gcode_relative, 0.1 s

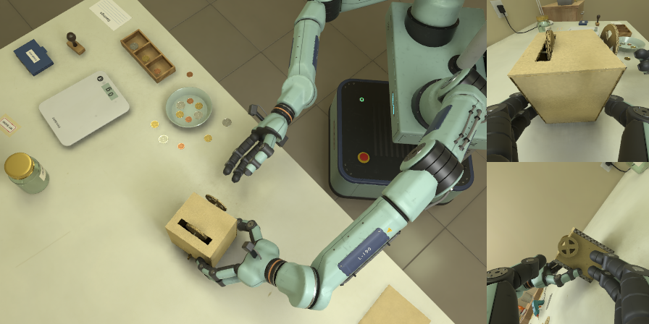R 653 486 884, 50 86 0, 41 -24 -88, 76, tips 0 -50 176, 15 49 178, -15 48 178. L 691 663 820, 71 -41 -57, -50 -87 0, 106, tips 0 67 177, 15 -62 178, -15 -62 178. Camera 648 934 1977, 0 -40 -92, -100 -7 3

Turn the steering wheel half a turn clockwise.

T1 G91 G1 X0.0 Y0.0 Z0.0 A0.0 B0.0 C0.0 S77.0
T2 G91 G1 X1.1 Y0.1 Z4.0 A0.1 B-0.1 C1.1 S90.4
